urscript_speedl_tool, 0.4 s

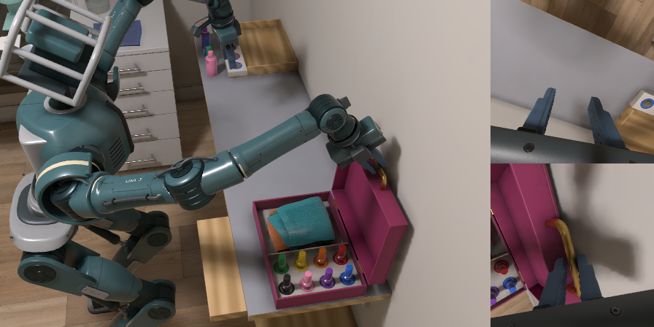R 284 819 821, 61 78 11, 77 -62 13, 16. L -50 865 1301, 13 99 2, -32 2 95, 44. Base. Camera 1910, 0 70 71, 100 1 0

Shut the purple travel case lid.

speedl(in_tool([-0.001, -0.006, -0.004, 0.00, 0.00, 0.00]), a=5) # right
rq_move(218) # right
speedl(in_tool([0.000, 0.000, 0.000, 0.00, 0.00, 0.00]), a=5) # left
rq_move(153) # left
set_base([0.000, 0.000, 0.000])
